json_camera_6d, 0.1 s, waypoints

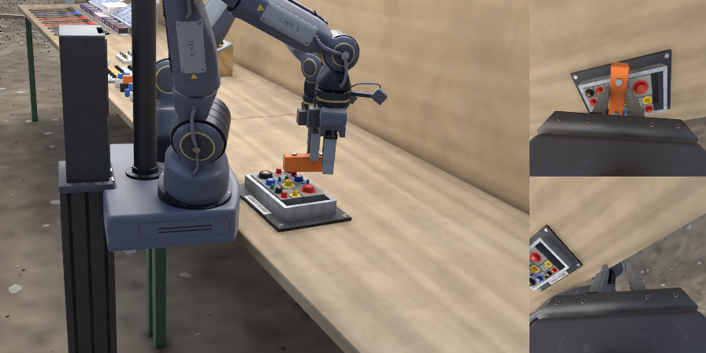R 123 -24 1359, -5 93 35, -3 35 -94, 33. L 121 -58 1748, -5 93 36, 12 36 -92, 29. Base. Camera 1534, 5 -93 -35
{"right": {"position": [0.123, -0.024, 1.359], "rotation": [0.998, 0.056, -0.011, -0.030, 0.353, -0.935], "gripper": 0.033}, "left": {"position": [0.121, -0.058, 1.748], "rotation": [0.991, 0.000, 0.132, 0.123, 0.363, -0.924], "gripper": 0.029}, "base": [0.000, 0.000, 0.000]}

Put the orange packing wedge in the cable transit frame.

{"right": {"position": [0.123, -0.024, 1.359], "rotation": [0.998, 0.056, -0.011, -0.030, 0.354, -0.935], "gripper": 0.033}, "left": {"position": [0.116, -0.029, 1.671], "rotation": [0.918, -0.099, 0.383, 0.393, 0.347, -0.851], "gripper": 0.019}, "base": [0.000, 0.000, -0.001]}
